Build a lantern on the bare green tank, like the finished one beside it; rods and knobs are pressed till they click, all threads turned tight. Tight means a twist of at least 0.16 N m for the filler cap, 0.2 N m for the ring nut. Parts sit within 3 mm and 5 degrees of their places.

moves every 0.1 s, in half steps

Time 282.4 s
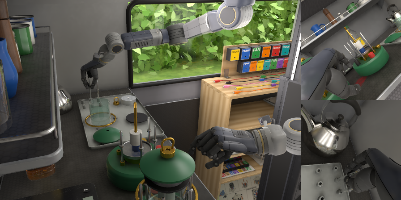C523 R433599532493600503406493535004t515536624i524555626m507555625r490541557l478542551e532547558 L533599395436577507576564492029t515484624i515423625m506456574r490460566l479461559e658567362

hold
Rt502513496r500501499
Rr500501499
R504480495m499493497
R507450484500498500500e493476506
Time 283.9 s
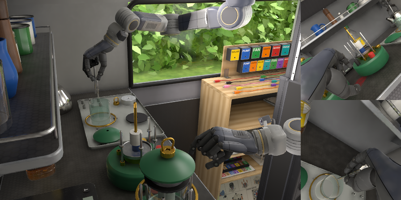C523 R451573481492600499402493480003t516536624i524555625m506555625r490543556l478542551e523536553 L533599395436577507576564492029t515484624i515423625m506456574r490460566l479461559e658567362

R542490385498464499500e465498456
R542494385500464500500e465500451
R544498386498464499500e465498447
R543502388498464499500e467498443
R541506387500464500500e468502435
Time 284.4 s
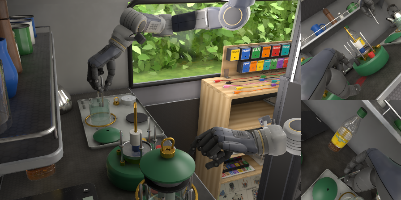C523 R463572449494600496415493447003t516536624i524555625m506555625r490543556l478542551e513535539 L533599395436577507576564492029t515484624i515423625m506456574r490460566l479461559e658567362

R543510388499464502500e471504429
R544516390497464501500e476506432
R540522398498466499500e482512430
R536530411500474500500e487516432
R531536428499486502500e492512446
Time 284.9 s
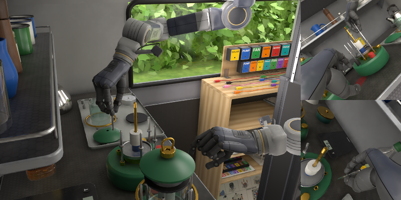C523 R474578419496600495436493423003t516536624i524555625m506555625r490543556l478542551e507537519 L533599395436577507576564492029t515484624i515423625m506456574r490460566l479461559e658567362

R524538452497494501500e498516462
R514538478498498499500
R506530496
R501512503
hold
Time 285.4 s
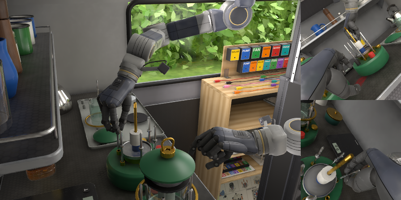C523 R477586412496600494439493421003t516536624i524555625m506555625r490543556l478542551e508541514 L533599395436577507576564492029t515484624i515423625m506456574r490460566l479461559e658567362

hold
hold
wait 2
R500498504
hold
hold
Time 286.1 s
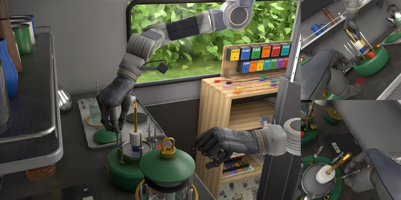C523 R477586413496600494438493422003t516536624i524555625m506555625r490543556l478542551e508541514 L533599395436577507576564492029t515484624i515423625m506456574r490460566l479461559e658567362

hold
R501502498506500487500
R502504496511500476500
R503502497507500484500
R503502499
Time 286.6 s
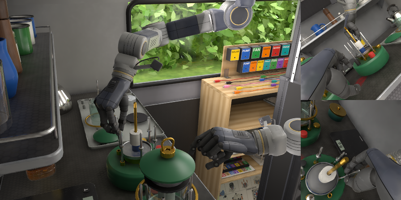C523 R477587412507600500438504421003t516536624i524555625m506555625r490543556l478542551e507540510 L533600394436577507576564492029t515484624i515423625m506456574r490460566l479461559e658567362

R502500501501500498500
hold
hold
hold
R502498501499500502500t501514495m500494497
R504500502498500504500
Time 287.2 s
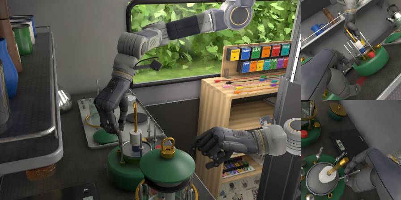C523 R477587412507600500438504421003t516536624i524555625m506555625r490543556l478542551e507540510 L533599395436577507576564492029t515484624i515423625m506456574r490460566l479461559e658567362

R503500503498500504500
R501500503498500504500
hold
R502502501
R502504501
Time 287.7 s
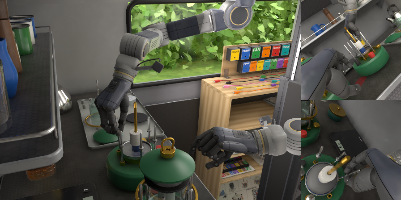C523 R477587412505600499438502421003t516537624i524555625m506555625r490543556l478542551e507540511 L533599395436577507576564492029t515484624i515423625m506456574r490460566l479461559e658567362

R502504501
R504504502
R504504502
R501506503
R501508503
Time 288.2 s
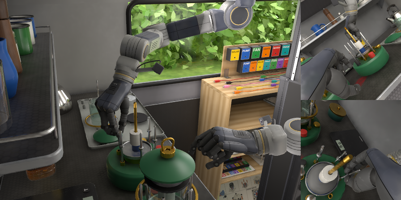C523 R477589412505600498438502421003t516537624i524555625m506555625r490543556l478542551e507541511 L533599395436577507576564492029t515484624i515423625m506456574r490460566l479461559e658567362

hold
hold
hold
hold
hold
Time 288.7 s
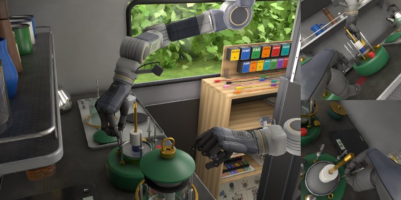C523 R477590412505600499438502421000t516542622i524553625m506552624r490543556l478542551e507542511 L533599395436577507576564492029t515484624i515423625m506456574r490460566l479461559e658567362

hold
R502500501500498500500t500506498i499496498m500497498r500500501
R502500501500496500500t500497500i500503500m500504500r500500503l501498502
R502500501t499489502i500511501m500512501r500498508l500499504
R501496503499502502500t499486502i501513501m500513501r500499506l500498505
